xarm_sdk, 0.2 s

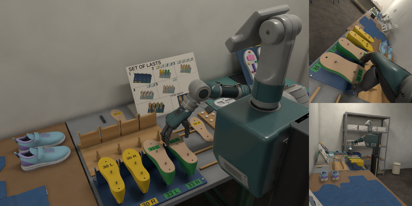R 397 15 136, 0 0 -100, 17 99 1, 77, tips 15 1 125, 24 92 125, 7 93 125, -10 41 64, -22 39 58. Base. Camera -307 582 880, 71 -46 -53, -56 -83 -3
arm.set_servo_cartesian([396.9, 14.6, 135.6, 179.7, 0.1, 170.1])
arm.set_gripper_position(682)
arm.move_thumb(14.9, 0.6, 124.6)
arm.move_index(24.0, 92.3, 125.5)
arm.move_middle(6.7, 93.0, 125.4)
arm.move_ring(-10.3, 40.9, 63.8)
arm.move_little(-21.8, 39.5, 57.7)
base.move(0.0, 0.0, 0.0)

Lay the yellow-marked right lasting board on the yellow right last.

arm.set_servo_cartesian([407.0, -6.6, 153.3, 179.6, 0.8, 168.6])
arm.set_gripper_position(497)
arm.move_thumb(14.9, 11.6, 124.6)
arm.move_index(24.0, 80.3, 125.5)
arm.move_middle(6.7, 81.0, 125.4)
arm.move_ring(-10.4, 39.9, 66.2)
arm.move_little(-20.6, 38.6, 59.3)
